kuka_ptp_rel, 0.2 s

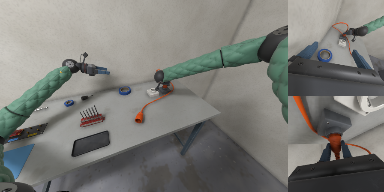R joints 111 21 -127 99 -126 70 -67, 912 -77 80, 69 -29 -67, 37 93 -1, 31. L joints 33 64 -17 110 -68 51 -28, 774 378 238, 51 -80 -31, -81 -57 14, 110. Torso joints 574. Camera 145 16 527, 78 10 -61, 13 -99 0

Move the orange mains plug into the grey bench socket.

R: PTP_REL {A1 -0.52, A2 -0.20, A3 -0.12, A4 -0.41, A5 -0.31, A6 -0.20, A7 0.15}
R: GRIP(0.4)
L: PTP_REL {A1 0.15, A2 -0.13, A3 -0.14, A4 -0.18, A5 -0.07, A6 0.10, A7 -0.01}
